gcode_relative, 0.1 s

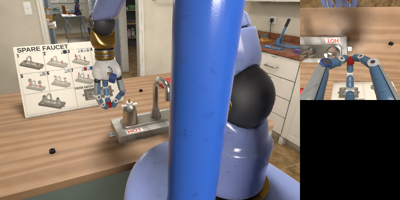R 460 152 976, 1 -1 -100, 48 88 0, 13, tips 0 -13 146, 13 8 147, -14 8 147. Base. Camera -218 254 1290, 86 -31 -41, -34 -94 -1

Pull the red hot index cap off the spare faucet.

G91 G1 X-3.8 Y13.0 Z-17.5 A0.0 B0.0 C0.0 S0.5
M100 (index) 1.1 -0.1 0.0
M100 (middle) -0.6 1.1 0.5
